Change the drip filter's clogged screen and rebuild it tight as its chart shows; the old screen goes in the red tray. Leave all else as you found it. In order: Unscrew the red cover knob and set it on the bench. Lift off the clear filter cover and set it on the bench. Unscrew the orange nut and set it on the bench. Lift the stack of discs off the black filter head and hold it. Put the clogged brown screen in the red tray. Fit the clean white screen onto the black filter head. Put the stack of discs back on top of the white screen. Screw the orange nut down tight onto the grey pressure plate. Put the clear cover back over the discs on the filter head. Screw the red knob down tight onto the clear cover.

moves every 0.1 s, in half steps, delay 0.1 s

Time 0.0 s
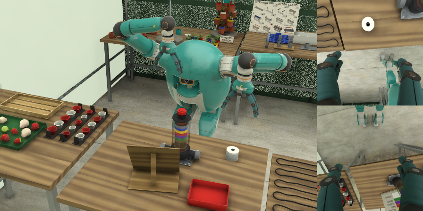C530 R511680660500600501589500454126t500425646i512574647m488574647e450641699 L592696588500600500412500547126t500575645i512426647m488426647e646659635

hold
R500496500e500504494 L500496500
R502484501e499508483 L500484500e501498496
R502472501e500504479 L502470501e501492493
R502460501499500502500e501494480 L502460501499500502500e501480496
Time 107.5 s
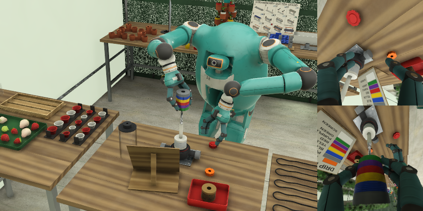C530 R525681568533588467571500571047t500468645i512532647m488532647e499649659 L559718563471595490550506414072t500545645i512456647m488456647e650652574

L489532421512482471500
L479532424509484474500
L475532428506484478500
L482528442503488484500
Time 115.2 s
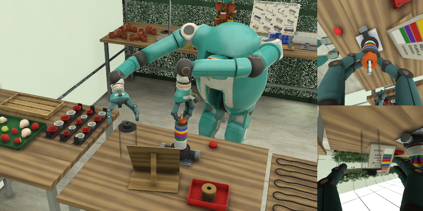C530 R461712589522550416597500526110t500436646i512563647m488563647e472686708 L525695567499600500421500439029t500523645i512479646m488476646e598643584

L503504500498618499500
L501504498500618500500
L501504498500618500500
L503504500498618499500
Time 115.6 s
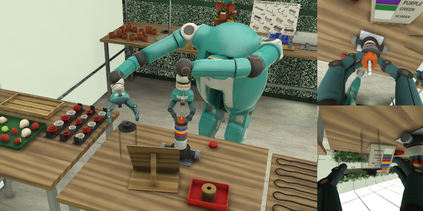C530 R461712589522550416597500526110t500436646i512563647m488563647e472686708 L524695567499600500402499521029t500523645i512479646m488476646e598644584

L503504500498620499500
L503502500498620499500
L503502500500618500500
L503502500500618500500
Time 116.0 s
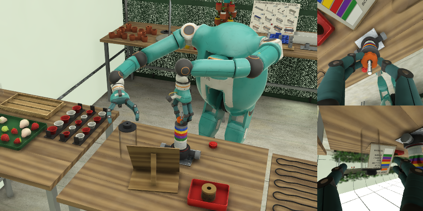C530 R461712589522550416597500526110t500436646i512563647m488563647e472686708 L524695568500600500455500589029t500523645i512479646m488476646e598644584

L504502498498618499500
L504502498498618499500
L503502497500616500500
L503502497500616500500
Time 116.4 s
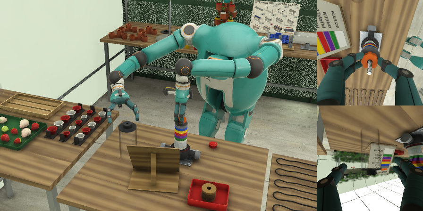C530 R461712589522550416597500526110t500436646i512563647m488563647e472686708 L524695568500600500540500592029t500523645i512479646m488476646e598644584

L501502498500610500500
L501502498500570500500
hold
hold
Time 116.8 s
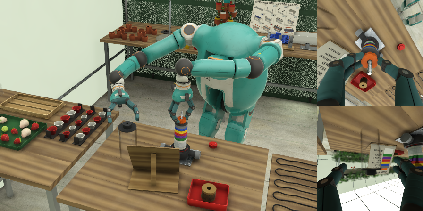C530 R461711589522550416597500526110t500436646i512563647m488563647e472686708 L525696568500600500591500542029t500523645i512479646m488476646e598645584

hold
Lt500488496i500508498m500510498
L501502498500496500500t500501500i500501500m500501500
Lt500501500i500499500m500499500
L501502498500488500500t500502500i500498500m500498500
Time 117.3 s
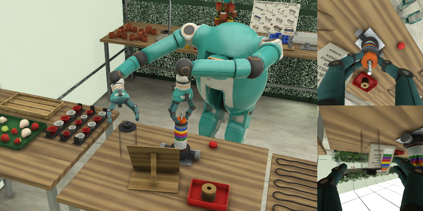C530 R461712589522550416597500526110t500436646i512563647m488563647e472686708 L525695568500600500591500542030t500524645i512478646m488475647e598645584

L501502498500448500500t500503500i500496500m500497500
L501502498500406500500t500506500i500492500m500494500
L501500498500386500500i500492500
L499498502500384500500m500497500
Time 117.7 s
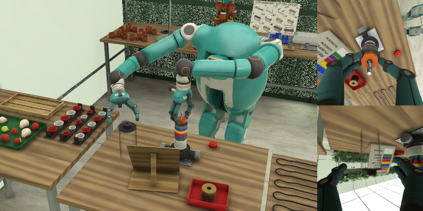C530 R461712589522550416597500526110t500436646i512563647m488563647e472686708 L525696568500600500569500572039t500528645i512474647m488472647e598645584

L499498502500384500500i500498500
L500500500500384500500
L498500499500382500500
L498500499502382501500
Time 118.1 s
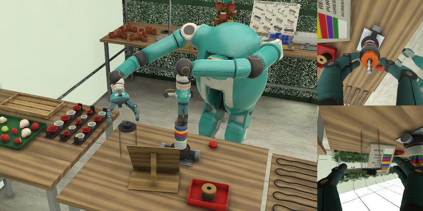C530 R461712589522550416597500526110t500436646i512563647m488563647e472686708 L525696568500600500489500599046t500532645i512468647m488469647e598644584

L500502500502384501500
L501502498500384500500
L500500500501382498500
L500500500501382498500
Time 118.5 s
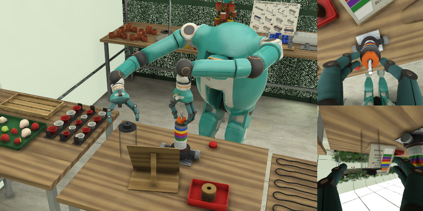C530 R461712589522550416597500526110t500436646i512563647m488563647e472686708 L525696568500600500417500555046t500532645i512469647m488469647e598644584

L502500501500384500500
L500500500500384500500
L501500498500382500500
L500500500500382500500
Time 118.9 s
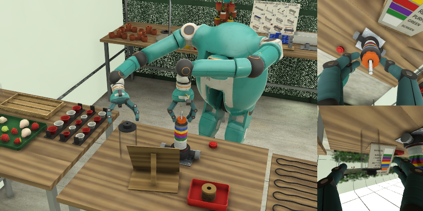C530 R461712589522550416597500526110t500436646i512563647m488563647e472686708 L525696568500600500404500471046t500532645i512469647m488469647e598643584

L500498500500384500500
L500500500500384500500
L500500500500384500500
L500500500502384501500
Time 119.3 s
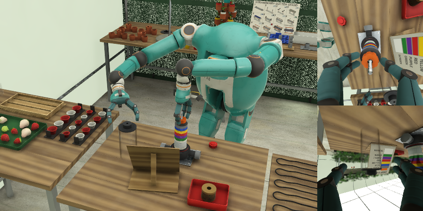C530 R461712589522550416597500526110t500436646i512563647m488563647e472686708 L525696568500600500461500408046t500532645i512469647m488469647e598643584

L500500500502382501500
L500500500501382498500
L500500500501384498500
L500500500500384500500
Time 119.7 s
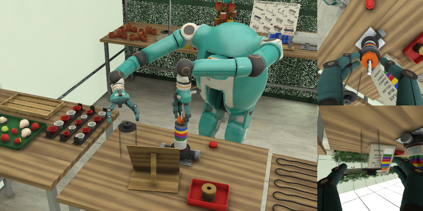C530 R461712589522550416597500526110t500436646i512563647m488563647e472686708 L525695568500600500547500411046t500532645i512469647m488469647e598642584

L500500500500382500500
L500500500500390500500
L500502500500432500500
L500500500500476500500
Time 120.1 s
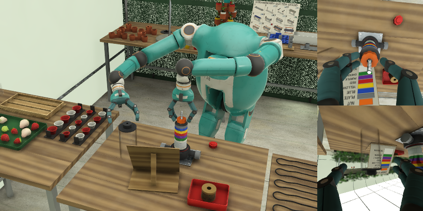C530 R461712589522550416597500526110t500436646i512563647m488563647e472686708 L525695568500600500597500477046t500532645i512469647m488469647e598642584

hold
hold
L500500500500502500500t500496500i500504500m500504500
L500502500500504500500t500495500i500505500m500505500
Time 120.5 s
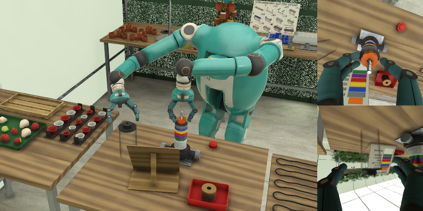C530 R461712589522550416597500526110t500436646i512563647m488563647e472686708 L525695568500600500599500488046t500532645i512469647m488469647e598642584

L500502500500506500500i500505500m500505500
Lt500495500i500505500m500505500
L500500500500504500500t500495500i500505500m500505500
L500500500500506500500t500495500i500505500m500505500
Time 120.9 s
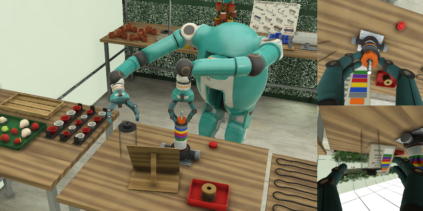C530 R461712589522550416597500526110t500436646i512563647m488563647e472686708 L525696568500600500599500485035t500526645i512474647m488474647e598642584

Lt500501500i500500499m500502500
L500500500500512500500t500492497i500507498m500506498
L500500500500552500500t500482494i500514496m500513496
L502500501500594500500t500476490i500519494m500518494
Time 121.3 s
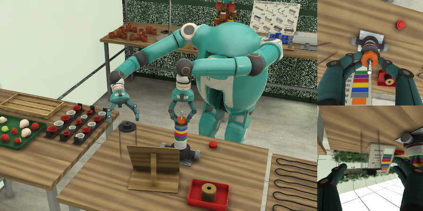C530 R461712589522550416597500526110t500436646i512563647m488563647e472686708 L525696568500600500598500479032t500525645i512475646m488477647e598642584

R500500500 L502500501500614500500
L502500501500616500500t500477491i500519494m500518494
L502498501500616500500i500520494
L502498501500618500500
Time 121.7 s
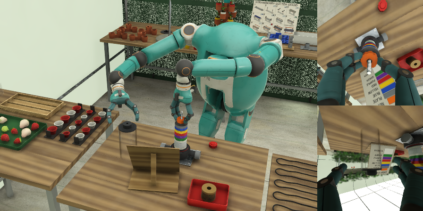C530 R461712589522550416597500526110t500436646i512563647m488563647e472686708 L525696567499600500555500417029t500523645i512476646m488477646e598642584

L502498501500618500500
L503498503500618500500
L504500501499618502500
L503500500499618502500
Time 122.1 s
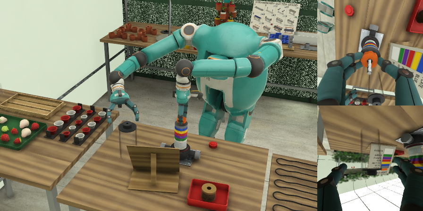C530 R461712589522550416597500526110t500436646i512563647m488563647e472686708 L525696568499600501471501404029t500523645i512476646m488478646e598643584

L503498500498618499500
L504500498498616499500
L504500498500616500500
L504498498500618500500
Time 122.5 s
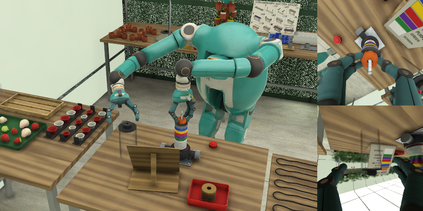C530 R461712589522550416597500526110t500436646i512563647m488563647e472686708 L525696568500600501408500462029t500524645i512477646m488478646e598644584

L504500498500618500500
L503500497499616502500
L503498497499616502500
L503498497500616500500
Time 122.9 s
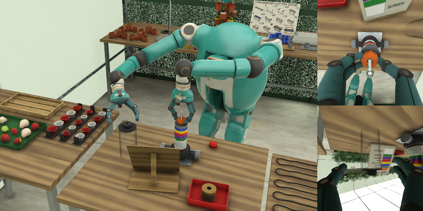C530 R461712589522550416597500526110t500436646i512563647m488563647e472686708 L525696568500600501412500547029t500524645i512477646m488478646e598644584

L503500497500618500500
L503500497499618502500
L503498497499616502500
L503498497500616500500
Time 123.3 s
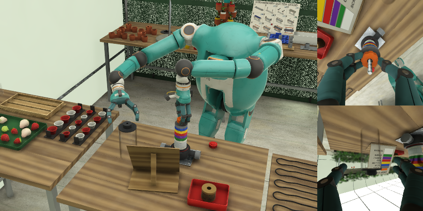C530 R461712589522550416597500526110t500436646i512563647m488563647e472686708 L525696568500600500480500598029t500524645i512477646m488479646e598644584

L500500497500618500500
L500500497500618500500
L501498498499618502500
L501498498499608502500
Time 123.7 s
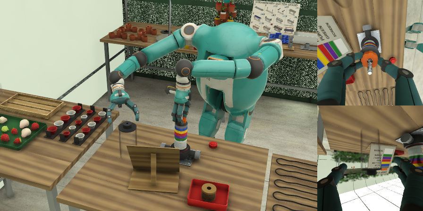C530 R461712589522550416597500526110t500436646i512563647m488563647e472686708 L525696568500600500563500578029t500524645i512477646m488479646e598645584

L501500498500568500500
hold
L500498500500504500500
hold
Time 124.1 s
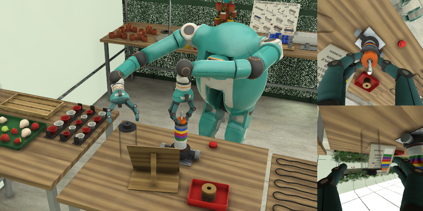C530 R461712589522550416597500526110t500436646i512563647m488563647e472686708 L525696568500600500593500536029t500523645i512476647m488478646e598645584

Lt500482493i500514496m500512496
L500498500500498500500t500494498i500505499m500504499
L500498500500496500500t500501500i500499500m500499500
L500500500500496500500t500502500i500498500m500498500
L500500500500488500500t500503500i500497500m500497500
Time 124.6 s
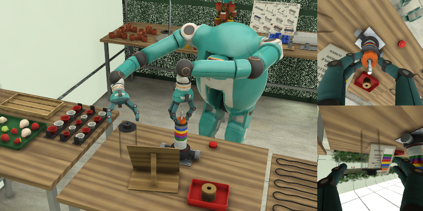C530 R461712589522550416597500526110t500436646i512563647m488563647e472686708 L525696568500600500593500537031t500525645i512475647m488477647e598645584

L500500500500448500500t500504500i500496500m500496500
L500500500500406500500t500506500i500495500m500494500
L500500500501386498500m500495500
L500500500501382498500
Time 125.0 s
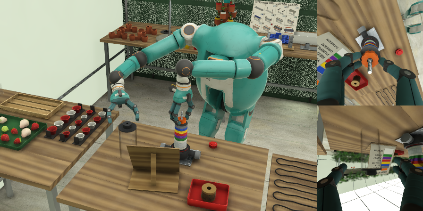C530 R461712589522550416597500526110t500436646i512563647m488563647e472686708 L525696568500600500572500569040t500529645i512471647m488473647e598645584

L500500500500382500500t500501500m500498500
L500500500500382500500
L500500500500382500500
L500500500500382500500
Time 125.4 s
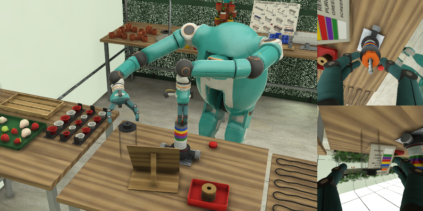C530 R461712589522550416597500526110t500436646i512563647m488563647e472686708 L525696568500600500492500600046t500532645i512469647m488469647e598644584

L500500500500382500500
L500500500501382498500
L500500500501382498500
L500500500500382500500
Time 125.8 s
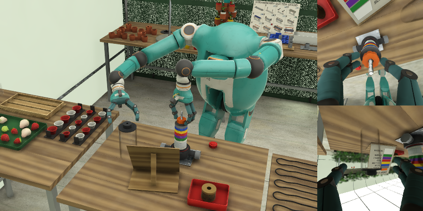C530 R461712589522550416597500526110t500436646i512563647m488563647e472686708 L525696568500600501418500557046t500532645i512469647m488469647e598644584

L500500500500382500500
L502500501500382500500
L500500500500382500500
L500500500500382500500
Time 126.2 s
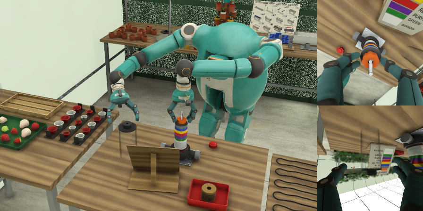C530 R461712589522550416597500526110t500436646i512563647m488563647e472686708 L525696568500600501404500473046t500532645i512469647m488469647e598644584

L500500500501382498500
L500500500501382498500
L500500500500382500500
L500500500500382500500
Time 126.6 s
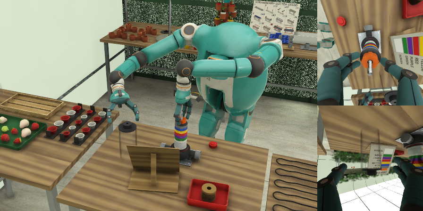C530 R461712589522550416597500526110t500436646i512563647m488563647e472686708 L525696568500600501461500408046t500532645i512469647m488469647e598643584

L500498500500382500500
L500498500500382500500
L500500500500382500500
L500500500500382500500
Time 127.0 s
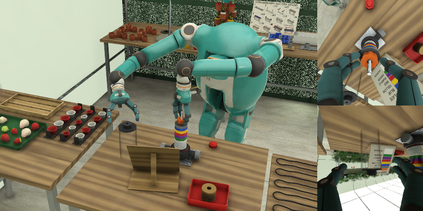C530 R461712589522550416597500526110t500436646i512563647m488563647e472686708 L525696568500600500546500411046t500532645i512469647m488469647e599643584

L500500500502382501500
L500500500502390501500
L500500500501432498500
L500500500501476498500
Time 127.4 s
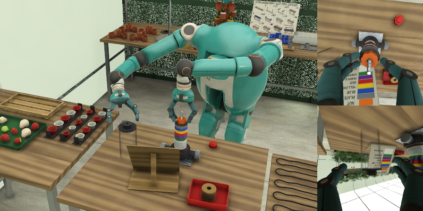C530 R461712589522550416597500526110t500436646i512563647m488563647e472686708 L525696568499600500597501477046t500532645i512469647m488469647e599642584

hold
hold
L500500500500502500500t500496500i500505500m500504500
L500500500500504500500t500495500i500506500m500505500
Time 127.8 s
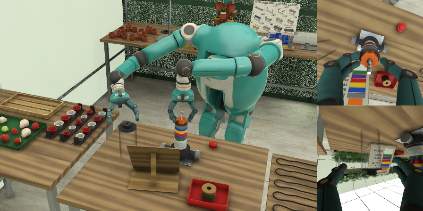C530 R461712589522550416597500526110t500436646i512563647m488563647e472686708 L525696568500600500599500488046t500532645i512469647m488469647e598642584

L500500500500506500500t500495500i500506500m500505500
Lt500495500i500506500m500505500
L500500500500504500500t500495500i500506500m500505500
L500500500500506500500t500499500i500501500m500505500
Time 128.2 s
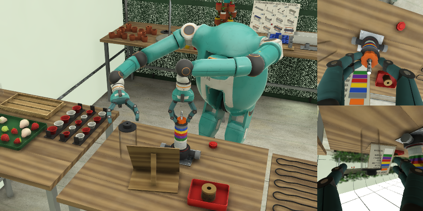C530 R461712589522550416597500526110t500436646i512563647m488563647e472686708 L525696568500600500599500485035t500527646i512475647m488474647e598642584

L500500500500506500500t500499500i500502500m500501500
L500502500500512500500t500490497i500509497m500506498
L500502500500550500500t500483494i500514495m500512496
L502500501500594500500t500482494i500515495m500512496
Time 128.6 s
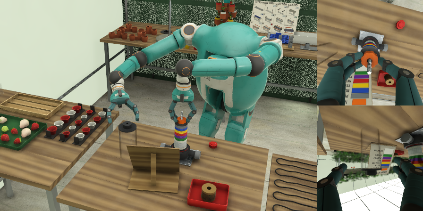C530 R461712589522550416597500526110t500436646i512563647m488563647e472686708 L525696568500600500598500479032t500525646i512476647m488477647e598642584

L502500501499614502500m500512496
L502500501499616502500t500482494i500516495m500513496
L502500501498618499500t500480492i500518494m500515495
L502500501498618499500t500478491i500519493m500516494
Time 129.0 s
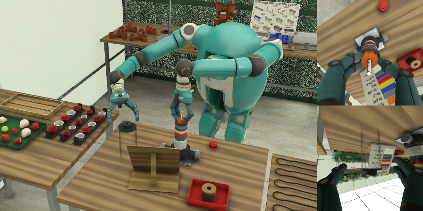C530 R461712589522550416597500526110t500436646i512563647m488563647e472686708 L525696567499600500556500417029t500524645i512477647m488478646e599643584

L503500503500618500500t500477491i500520493m500517494
L504498501500618500500
L504498501498618499500
L504500501498616499500
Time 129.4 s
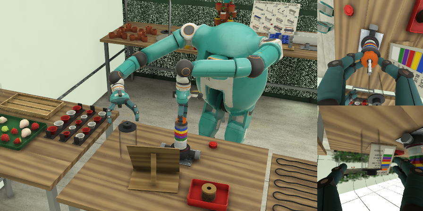C530 R461712589522550416597500526110t500436646i512563647m488563647e472686708 L525696568499600500471500404029t500524645i512477646m488478646e598643584

L504500501500616500500
L504498498500618500500
L504498498500618500500
L504500498498618499500
